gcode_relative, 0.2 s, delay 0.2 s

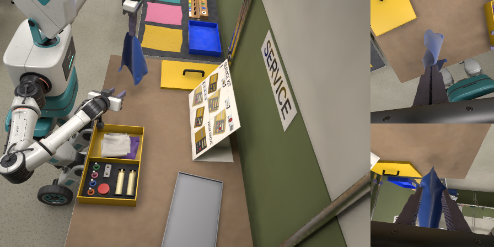R 362 -117 190, 25 85 -47, -96 28 0, 41. L 409 100 352, -5 2 -100, -27 -96 0, 2. Base. Camera 494 -1046 1131, 13 63 -77, 99 -4 13

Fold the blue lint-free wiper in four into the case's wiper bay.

T2 G91 G1 X0.5 Y0.2 Z0.0 A0.0 B0.0 C-8.4 S0.0
